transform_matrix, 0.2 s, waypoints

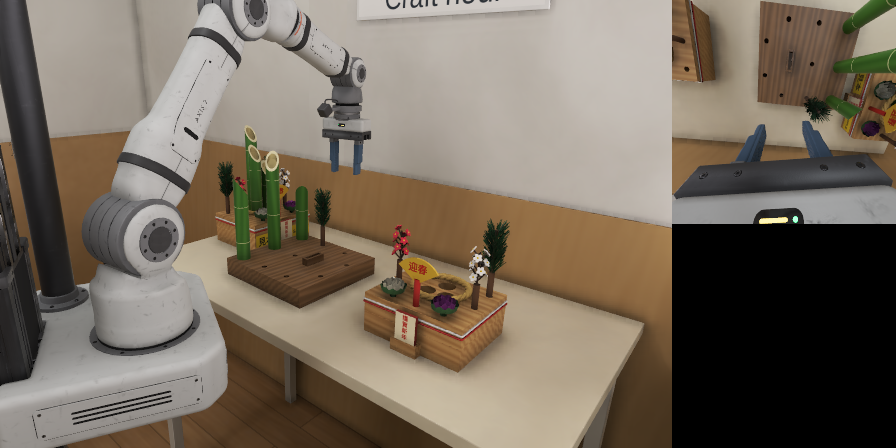R 550 324 264, -1 -1 -100, -58 82 0, 52. Base. Camera 69 -748 507, 37 87 -31, 92 -39 1
matrix: -0.815 -0.579 -0.008 0.550 -0.579 0.815 -0.009 0.324 0.012 -0.003 -1.000 0.264; gripper: 0.052
base: 0.000 0.000 0.000

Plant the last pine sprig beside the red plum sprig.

matrix: -0.815 -0.579 -0.010 0.524 -0.579 0.815 -0.005 0.369 0.011 0.002 -1.000 0.248
base: 0.000 0.000 0.001
